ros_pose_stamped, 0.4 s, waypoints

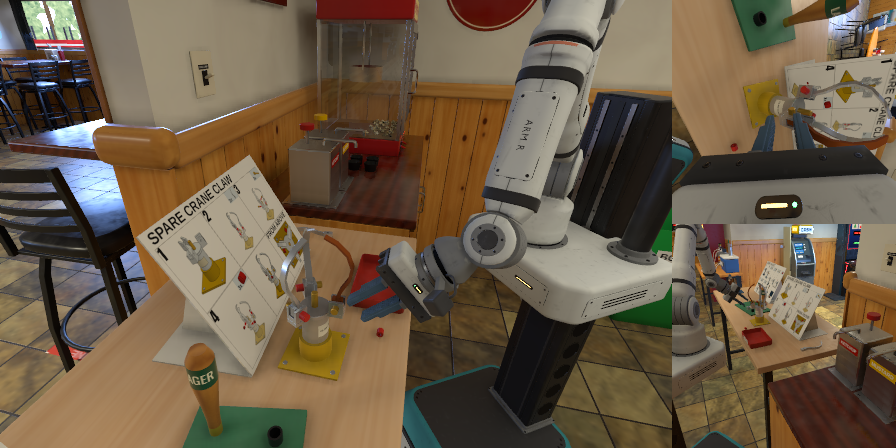R 565 157 1044, 63 -41 -65, 55 -35 76, 26. Base. Camera 751 558 1423, -29 -84 -46, -95 32 1
pose: {position: {x: 0.5649, y: 0.1566, z: 1.0444}, orientation: {x: 0.797, y: 0.438, z: 0.197, w: 0.366}}
gripper: {position: 0.0258}
base: {forward: 0.0000, left: 0.0000, turn_left: 0.000}

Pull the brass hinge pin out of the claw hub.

pose: {position: {x: 0.5982, y: 0.1383, z: 1.0290}, orientation: {x: 0.778, y: 0.426, z: 0.220, w: 0.406}}
